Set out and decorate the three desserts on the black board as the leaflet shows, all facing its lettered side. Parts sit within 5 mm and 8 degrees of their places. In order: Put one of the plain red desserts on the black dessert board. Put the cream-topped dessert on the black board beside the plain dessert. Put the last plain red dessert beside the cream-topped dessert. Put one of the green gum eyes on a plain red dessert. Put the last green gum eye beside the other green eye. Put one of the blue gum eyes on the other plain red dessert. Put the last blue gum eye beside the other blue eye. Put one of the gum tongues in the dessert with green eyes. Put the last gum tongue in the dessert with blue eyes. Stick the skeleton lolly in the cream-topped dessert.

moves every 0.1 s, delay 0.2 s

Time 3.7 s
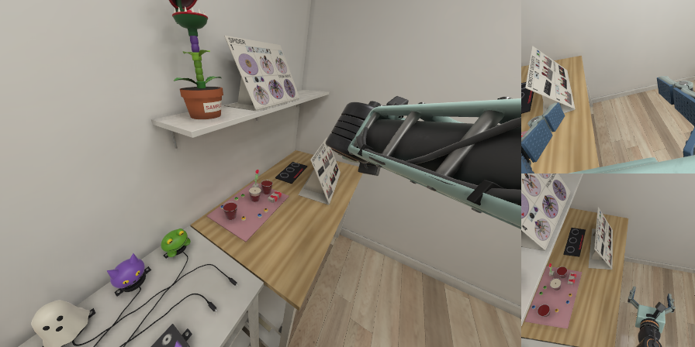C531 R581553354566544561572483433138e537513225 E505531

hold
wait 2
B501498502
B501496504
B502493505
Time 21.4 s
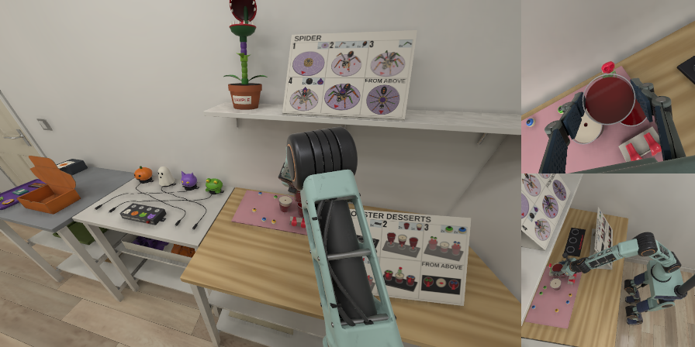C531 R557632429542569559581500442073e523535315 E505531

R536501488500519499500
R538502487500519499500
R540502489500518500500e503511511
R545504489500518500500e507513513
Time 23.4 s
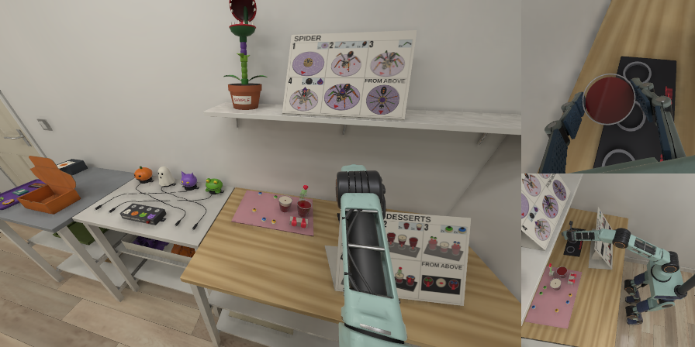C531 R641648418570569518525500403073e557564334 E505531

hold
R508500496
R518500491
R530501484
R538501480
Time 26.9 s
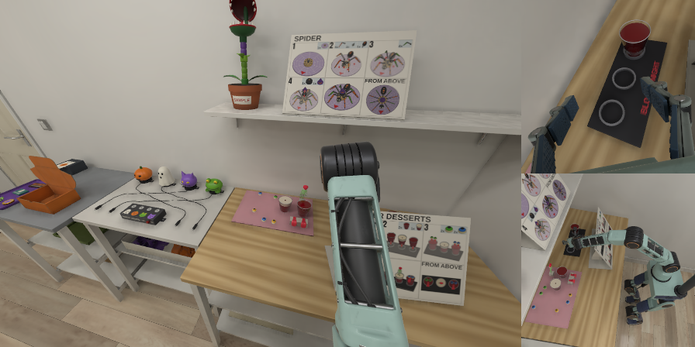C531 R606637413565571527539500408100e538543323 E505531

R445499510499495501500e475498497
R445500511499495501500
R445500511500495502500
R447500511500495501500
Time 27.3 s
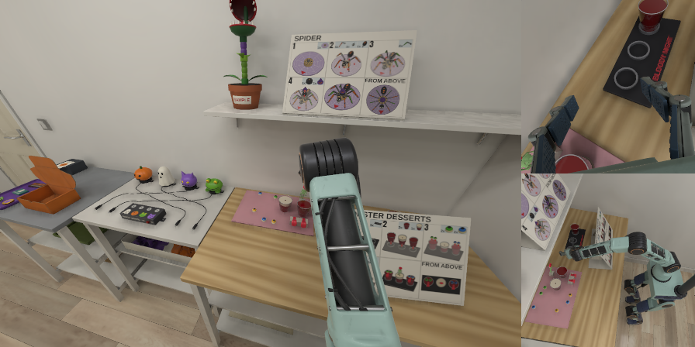C531 R584637417562572531545499411100e528541322 E505531

R447501514499495501500
R446503516499496501500
R448504517500497501500
R447505519500497501500
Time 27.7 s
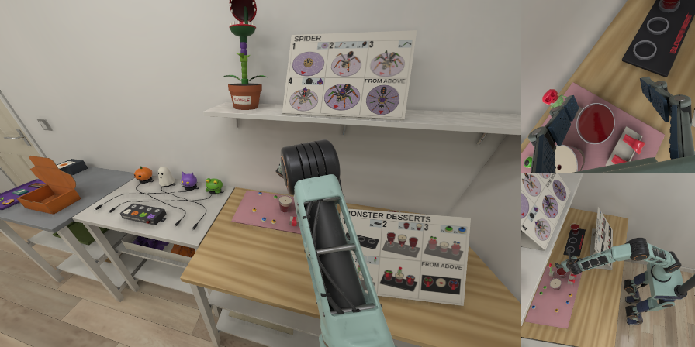C531 R561637423558574534551499414100e520543322 E505531

R449507521500497501500
R451509522500497501500
R460510519500497500500
R470512516500497500500
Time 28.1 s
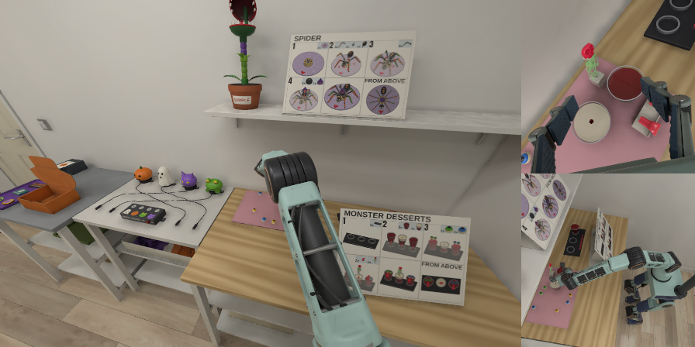C531 R539640431556574536555500416100e513553327 E505531

R485514511
R496514507
R501508503
hold
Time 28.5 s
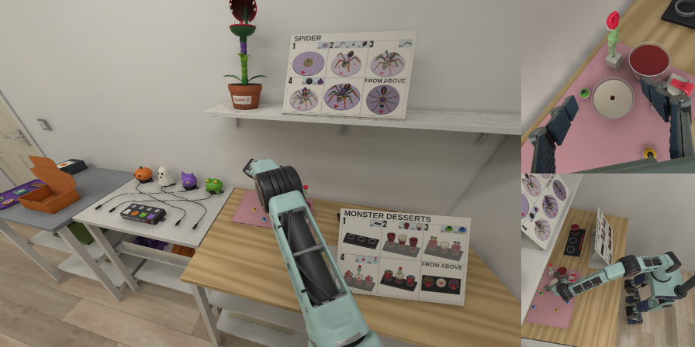C531 R531646436555574537556499417100e510562331 E505531

hold
R500500500
R500501500
R501503500
R501504500
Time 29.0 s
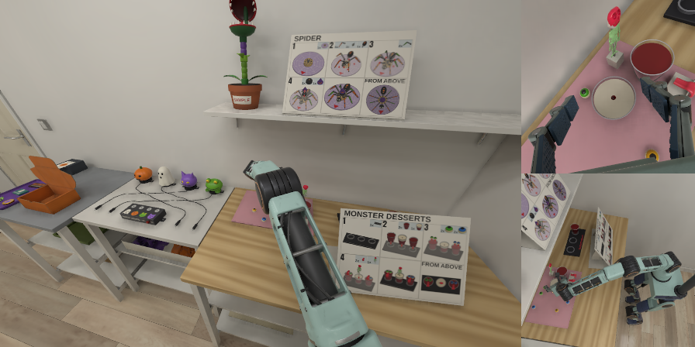C531 R531646437555574538557500418100e510562331 E505531

R502505500
R502505500
R502506500
R502506501
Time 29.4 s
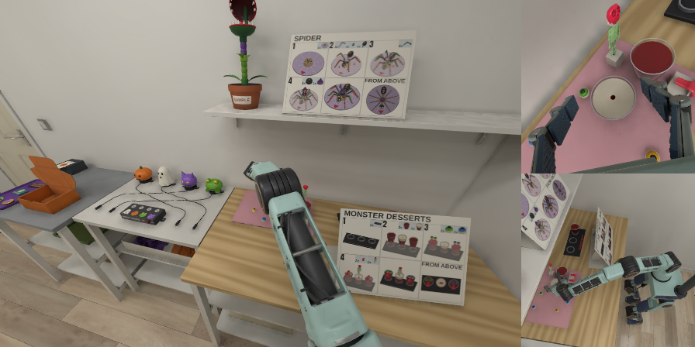C531 R531648437555574538557500418100e510563331 E505531

R502505501
R502505500
R502505500
R502506500
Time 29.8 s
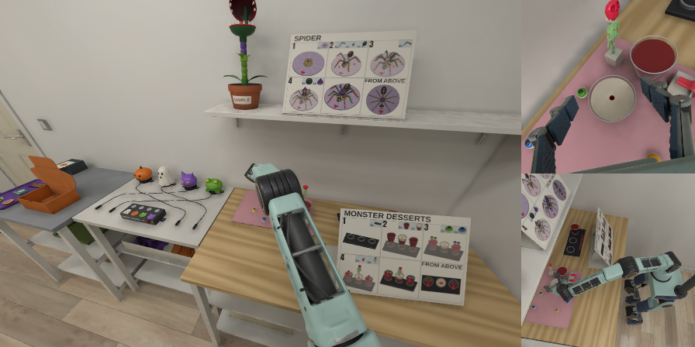C531 R532651437555574538557500418100e510564332 E505531

R502505500
R502505500
R501505501
R501505501
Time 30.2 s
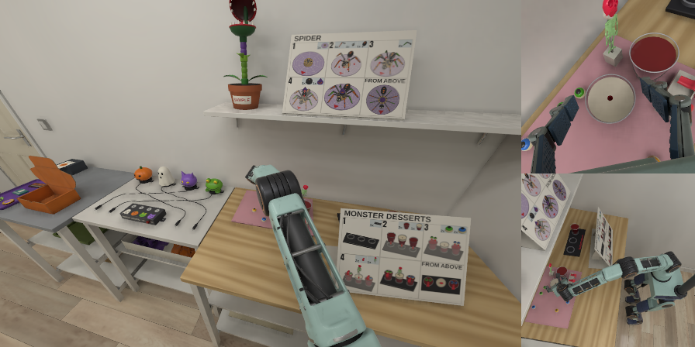C531 R533653437555574538557500418100e510565332 E505531

R501504500
hold
hold
R500500500
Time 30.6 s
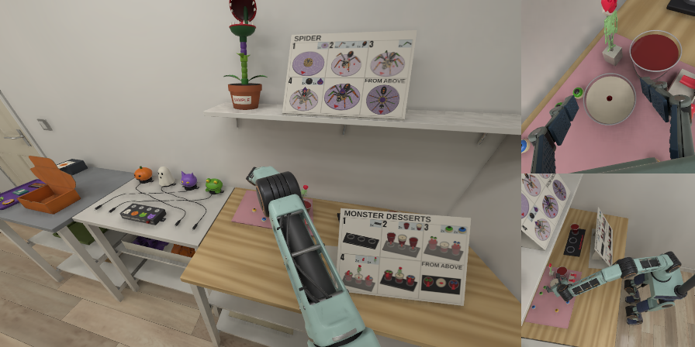C531 R533655437555574538557500418100e510566333 E505531

R500500500500499500468
hold
hold
hold
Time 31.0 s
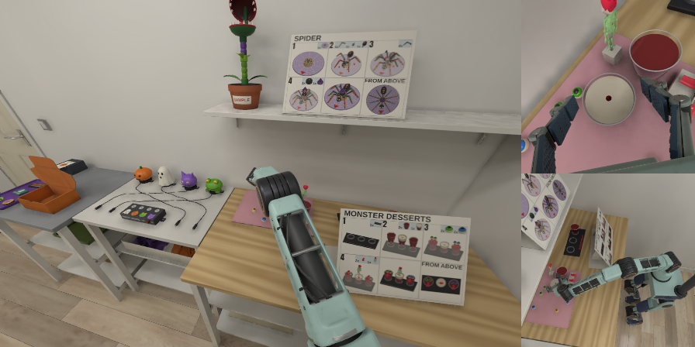C531 R534655437555574538557500418087e510566332 E505531

hold
R500500500500501500492
hold
R500500500500500500500
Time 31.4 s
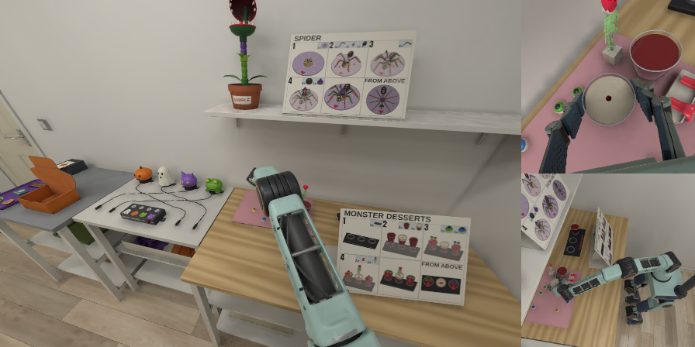C531 R533655437555574538557500418073e510566332 E505531

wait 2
R500491500
R501481499
R506467496500501500500
R513459492500502500500
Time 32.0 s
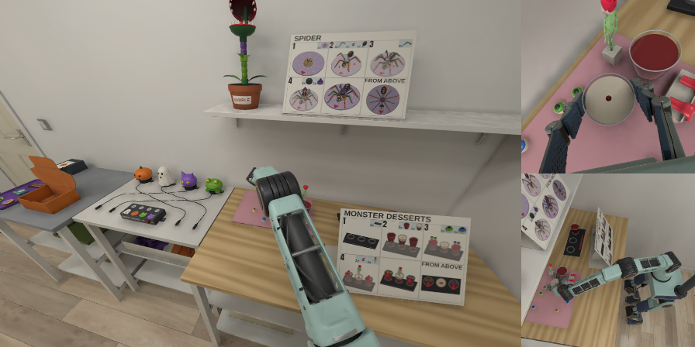C531 R534651437555574538557500418073e511564331 E505531

R521457489500503500500
R529462486500504500500
R538475485500504500500
R546487484500504500500
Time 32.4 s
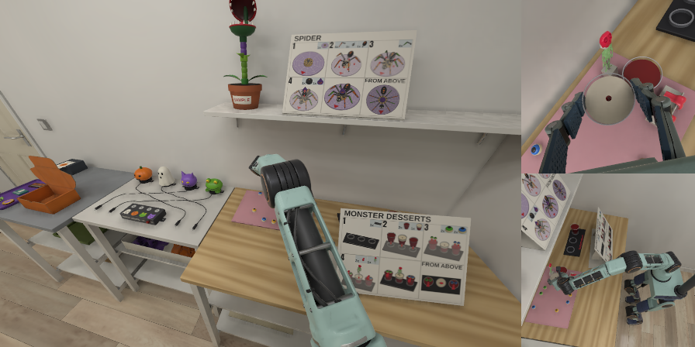C531 R542634433556574536554500416073e515551326 E505531

R549497485500504500500
R551500486499504500500
R550502487499504500500
R549504487500503500500
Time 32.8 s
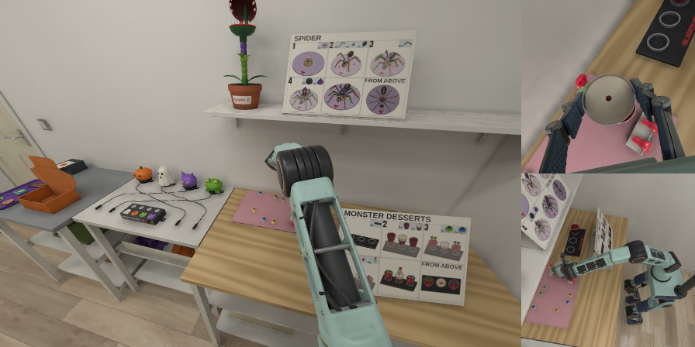C531 R560631427558575534550501413073e524544323 E505531

R549507487500503499500
R549509489500503499500
R548513491500502500500
R549515491500502500500
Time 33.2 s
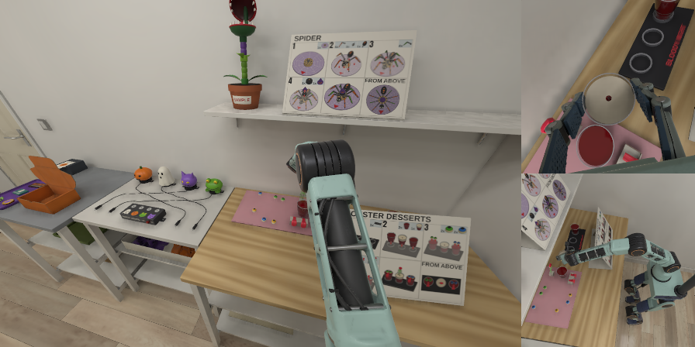C531 R585635421560574530545500411073e532542323 E505531

R549516492
R546517493500501500500
R541516493
R535514494501501500500
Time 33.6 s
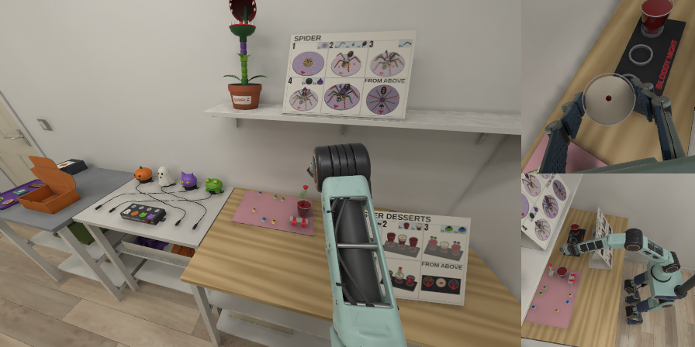C531 R604641418560575529543500410073e541546325 E505531

R524511496
R514508497
R506503498
R502500499
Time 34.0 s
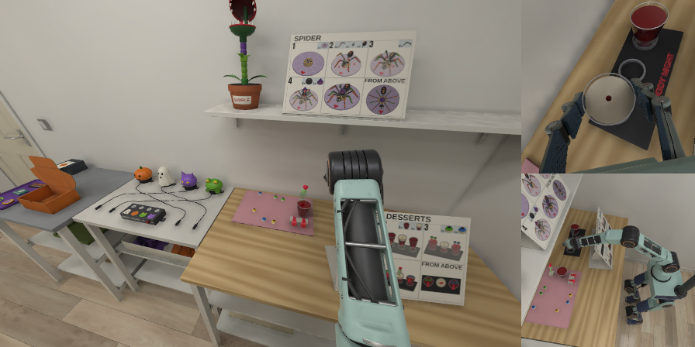C531 R617647416560574528542500409073e547549327 E505531

hold
hold
R508500499e501502501
R517501497
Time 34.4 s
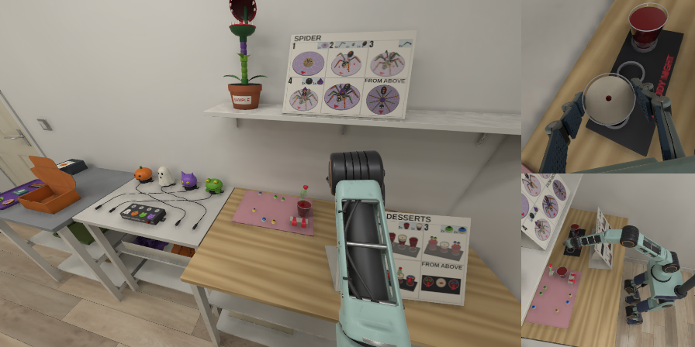C531 R618647416560574528542500409073e547549327 E505531

R530502494
R537502492
R537502493
R532502494
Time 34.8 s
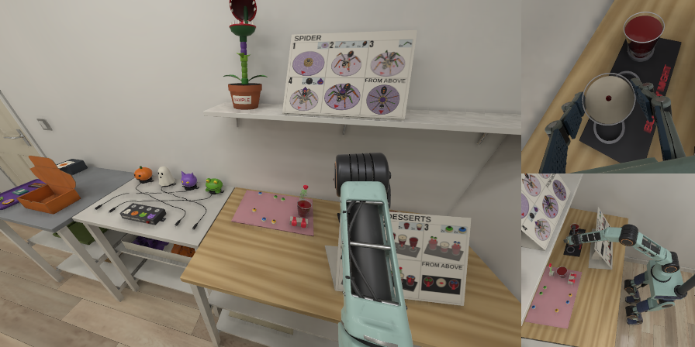C531 R630648413561575528542500409073e553551327 E505531

R520506496
R510510498
R503511500
R501510499
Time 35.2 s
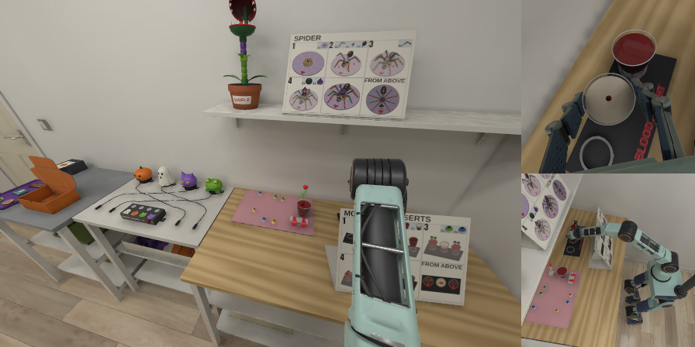C531 R640651412560575528542500409073e560553327 E505531

hold
R499501500
hold
R500500500
